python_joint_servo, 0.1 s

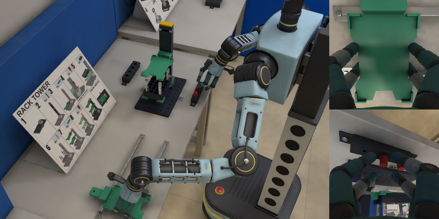R joints 33 27 -70 132 -157 93 136, 339 15 62, 38 28 -88, -59 80 0, 22, tips 19 -19 131, 19 19 131, -19 20 131, -19 -20 131. L joints -34 48 52 86 62 -80 66, 288 666 23, 29 6 -96, 21 -98 0, 72, tips 19 43 131, 19 -45 131, -19 -42 131, -19 42 131. Torso joints 620. Base. Camera -171 1162 1117, 38 -61 -70, -85 -53 0
right.servo_j([0.582, 0.466, -1.222, 2.311, -2.741, 1.627, 2.366])
right.gripper.move(0.022)
right.move_thumb(0.019, -0.019, 0.131)
right.move_index(0.019, 0.019, 0.131)
right.move_middle(-0.019, 0.020, 0.131)
right.move_ring(-0.019, -0.020, 0.131)
left.servo_j([-0.587, 0.830, 0.914, 1.498, 1.085, -1.404, 1.150])
left.gripper.move(0.072)
left.move_thumb(0.019, 0.043, 0.131)
left.move_index(0.019, -0.045, 0.131)
left.move_middle(-0.019, -0.042, 0.131)
left.move_ring(-0.019, 0.042, 0.131)
torso.move(0.620)
base.move(0.000, 0.000, 0.000)

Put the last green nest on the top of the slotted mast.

right.move_index(0.019, 0.019, 0.130)
left.servo_j([-0.589, 0.834, 0.920, 1.504, 1.086, -1.414, 1.155])
left.gripper.move(0.057)
left.move_thumb(0.019, 0.025, 0.130)
left.move_index(0.019, -0.016, 0.128)
left.move_middle(-0.019, -0.015, 0.127)
left.move_ring(-0.019, 0.017, 0.128)
